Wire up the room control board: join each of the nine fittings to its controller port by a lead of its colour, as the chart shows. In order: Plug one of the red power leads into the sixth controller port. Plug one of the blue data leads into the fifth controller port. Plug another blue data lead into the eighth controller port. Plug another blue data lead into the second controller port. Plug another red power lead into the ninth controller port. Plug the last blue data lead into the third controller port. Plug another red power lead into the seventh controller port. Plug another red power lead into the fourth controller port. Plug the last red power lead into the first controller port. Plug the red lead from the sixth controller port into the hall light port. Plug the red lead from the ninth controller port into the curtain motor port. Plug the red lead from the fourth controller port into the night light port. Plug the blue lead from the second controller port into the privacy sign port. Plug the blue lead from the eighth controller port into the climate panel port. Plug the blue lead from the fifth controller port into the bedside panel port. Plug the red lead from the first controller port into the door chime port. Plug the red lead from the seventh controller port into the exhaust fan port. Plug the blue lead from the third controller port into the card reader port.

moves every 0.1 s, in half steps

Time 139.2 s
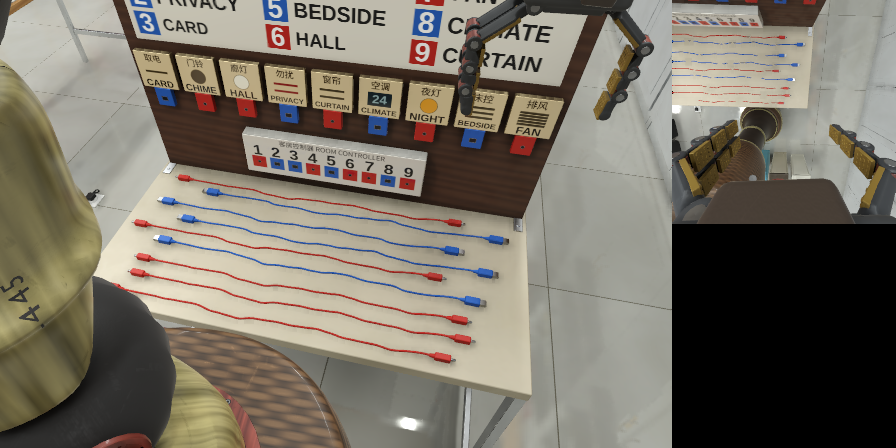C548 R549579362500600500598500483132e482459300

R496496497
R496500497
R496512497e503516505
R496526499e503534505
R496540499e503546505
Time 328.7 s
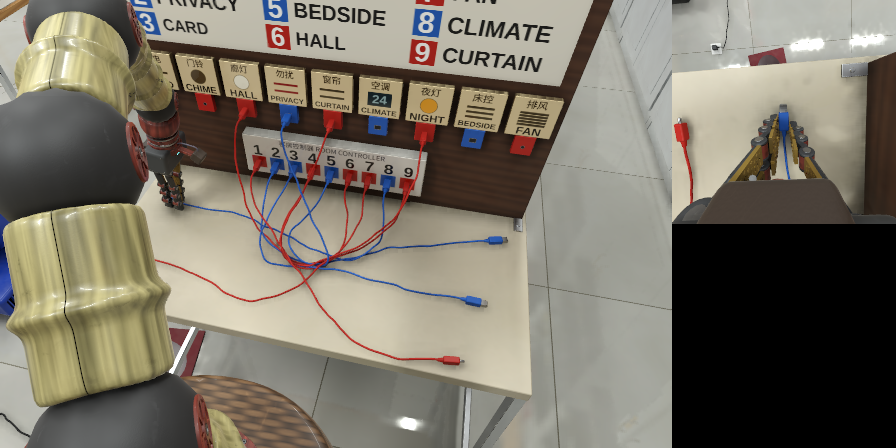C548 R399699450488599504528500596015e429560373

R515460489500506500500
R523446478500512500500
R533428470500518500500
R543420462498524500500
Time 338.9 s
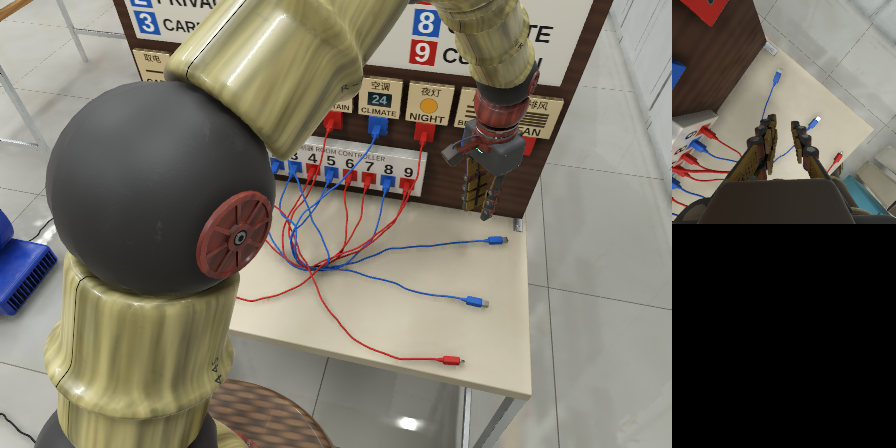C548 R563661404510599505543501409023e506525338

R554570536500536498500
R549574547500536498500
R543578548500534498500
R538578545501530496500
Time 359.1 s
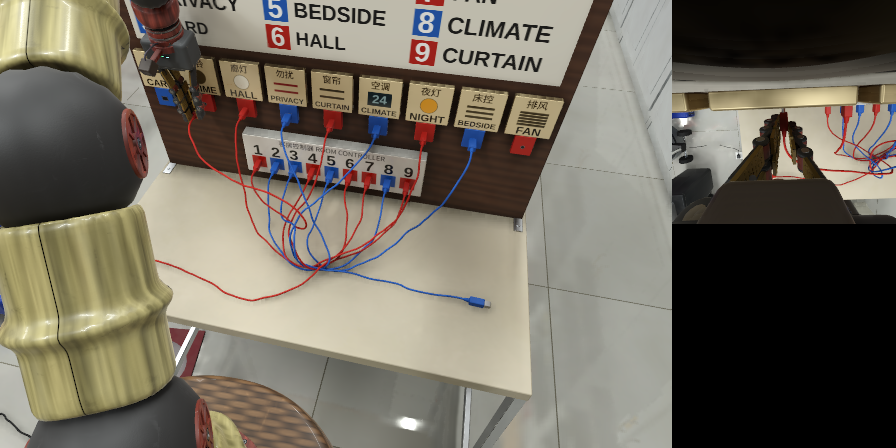C548 R418648466503599512597500476012e437535364

hold
R505496495
hold
hold
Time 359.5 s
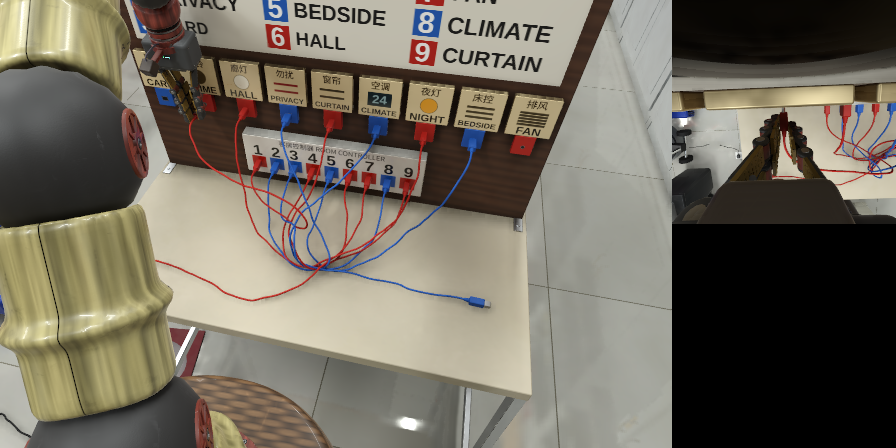C548 R418649466503599512597500476012e437535364

hold
hold
R502496500500498500500
R504496503
R504496503500498500500
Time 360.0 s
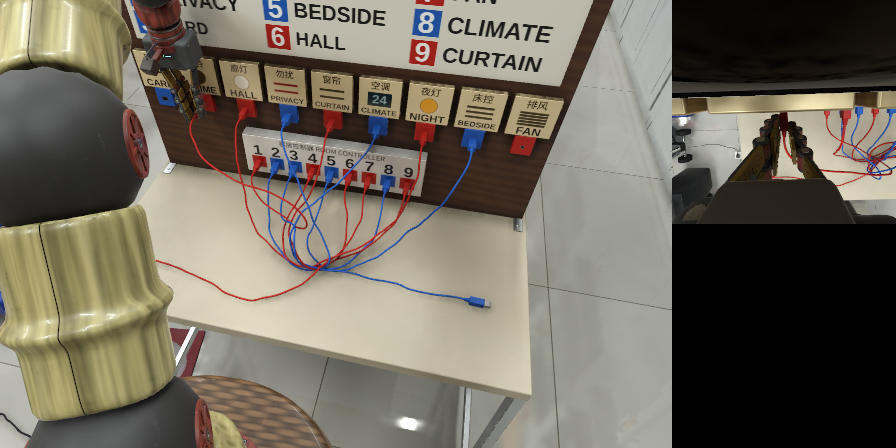C548 R419648467503599512597500477012e438535364

R504498503
R504496503
R505496505
R504494509
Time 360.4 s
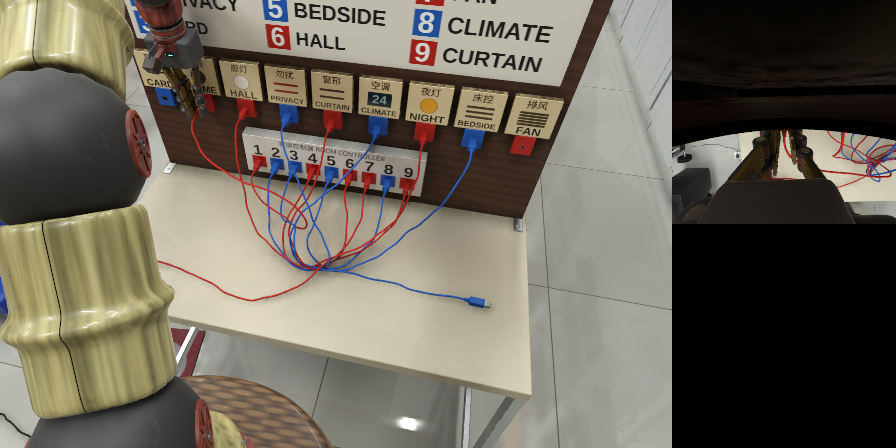C548 R419649468503599512597500477012e438536365

R506494509502500498500
R508496512
R508494512504500499500
R509494516
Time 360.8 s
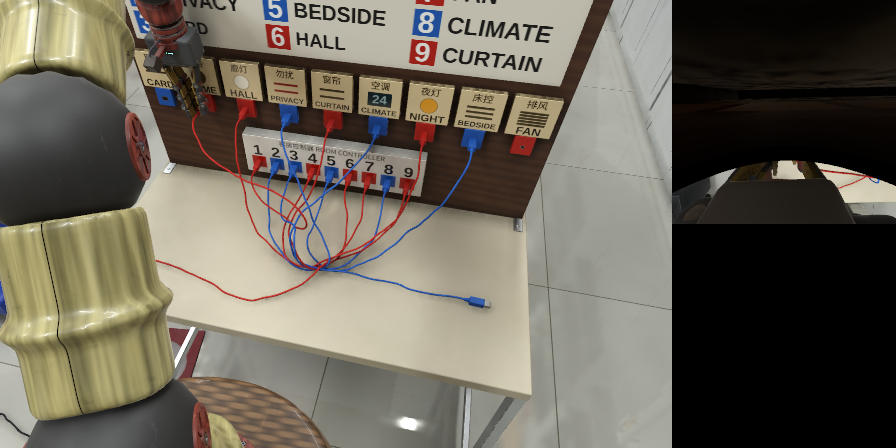C548 R419648469503599512598500478012e438538366

R508492518
R510492521506500499500
R510492519
hold
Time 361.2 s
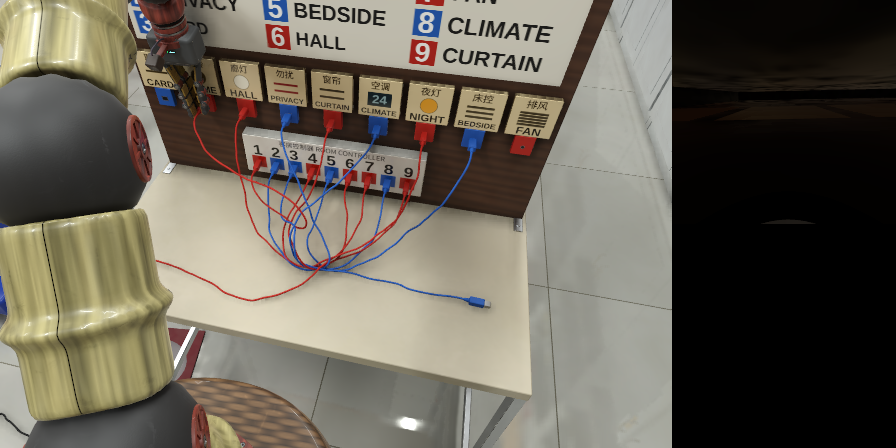C548 R420648470503599512598500478012e438539367

R508492510
R505494505504500501500
R504496503502502500500
R502498498500502500500
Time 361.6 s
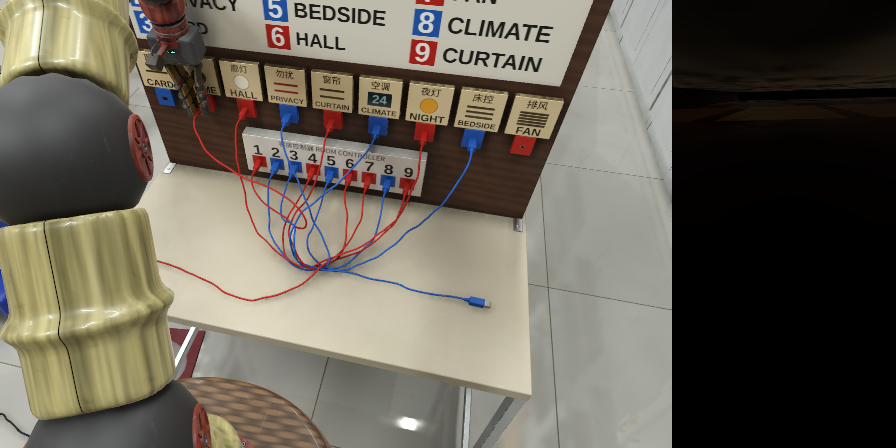C548 R420648470503599512597500477012e438539367

R501498494498500500500
R502500492
R502500492
hold
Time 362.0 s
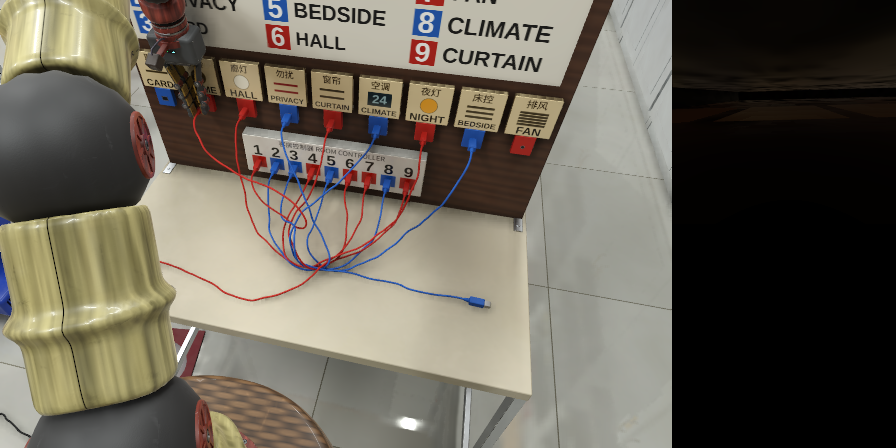C548 R420648470503599512597500477012e438538367

hold
R502500492498500500510
R502500492498500500508
hold
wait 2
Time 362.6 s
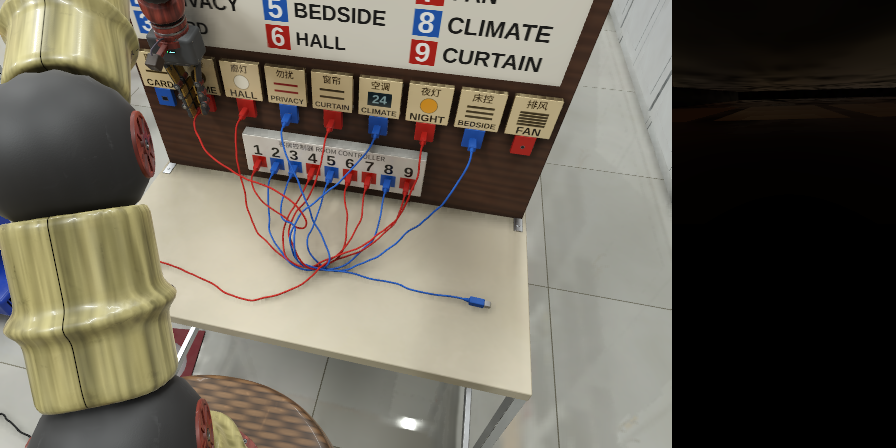C548 R419649470503599511597500477015e438538367

hold
R501492496
R501488494
R500480492
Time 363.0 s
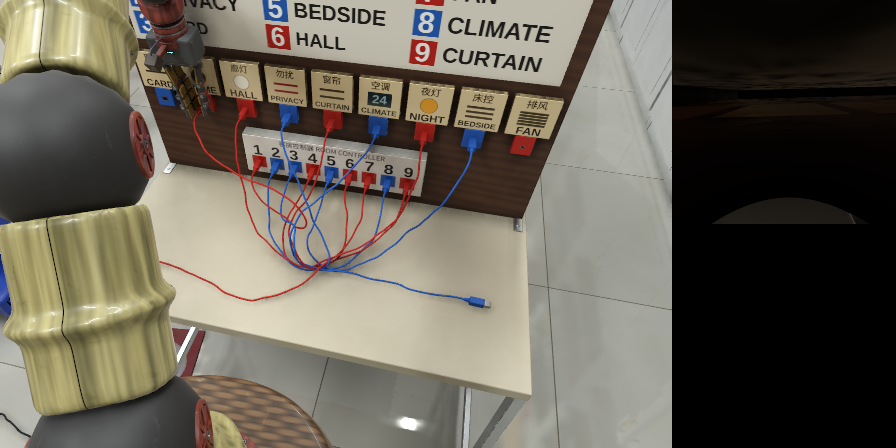C548 R419648470503599511597500477020e438538367

R495472483500494500500
R490466471500488500500
R484464458500482500500
R480470449500474500500
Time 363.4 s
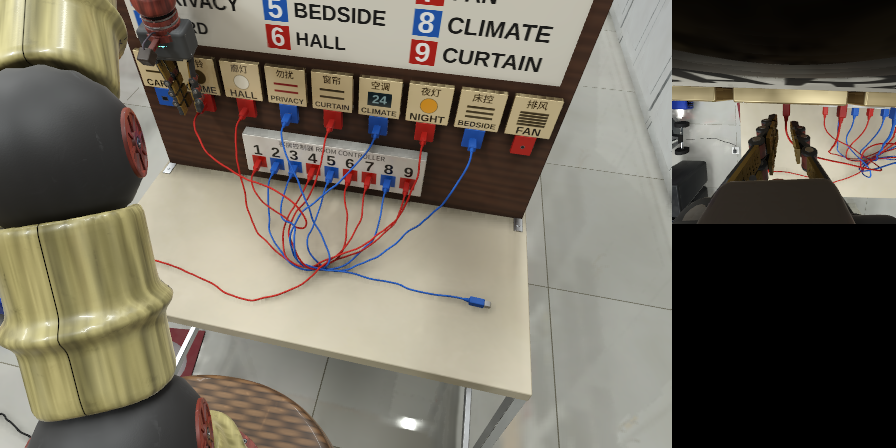C548 R417643464502599511599500485020e437531362

R475482444500468500500
R474500439500466500500
R476514442500464500500
R477526442498464500500
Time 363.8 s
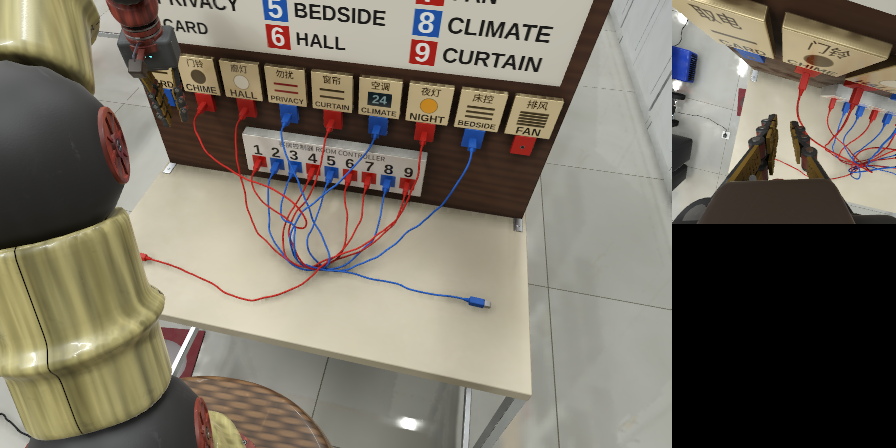C548 R411642452500599512599499510020e436524354

R479532443498464502500
R479538443498464502500
R479538443500464500500
R477538442500464500500
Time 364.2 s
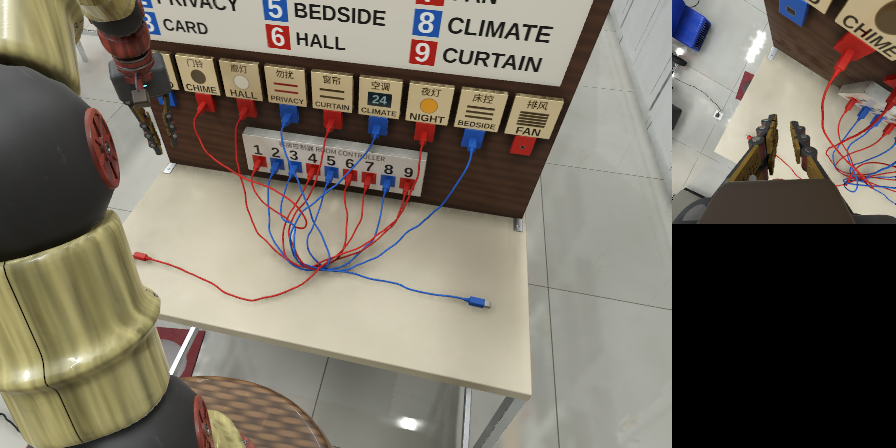C548 R407651441497599511593499536020e434522350

R477538442500464502500
R479538443500464502500
R479538443500464500500
R479538443500464500500
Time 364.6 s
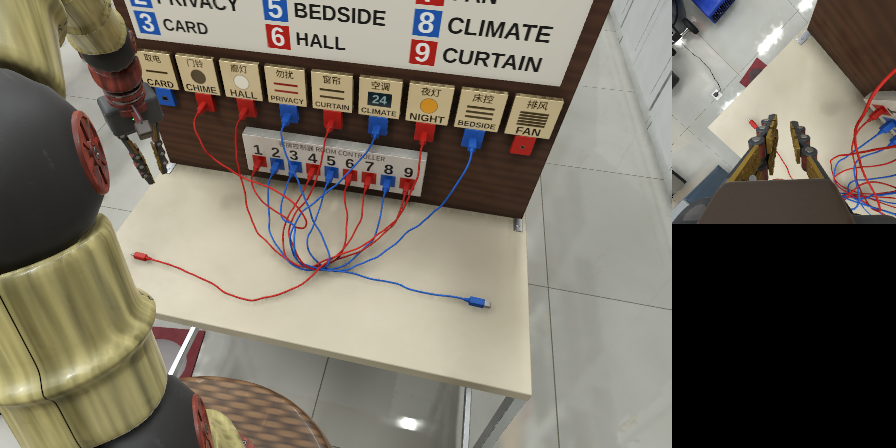C548 R402660429494599510580499559020e432522347

R479540443500462502500
R479538443500464502500
R479540443500464500500
R477540446500464500500
